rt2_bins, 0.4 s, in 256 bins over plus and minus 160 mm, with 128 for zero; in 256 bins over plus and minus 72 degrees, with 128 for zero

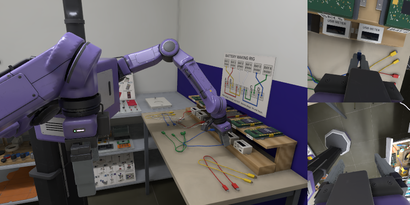R 280 -361 314, 0 0 -100, 42 -91 0, 94. L 619 251 84, 30 15 -94, 44 -90 -1, 12. Base. Camera 479 -655 556, -22 93 -30, 97 22 -1

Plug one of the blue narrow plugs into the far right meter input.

0 128 128 128 128 128 128 0 135 131 121 128 128 128 255 128 128 128
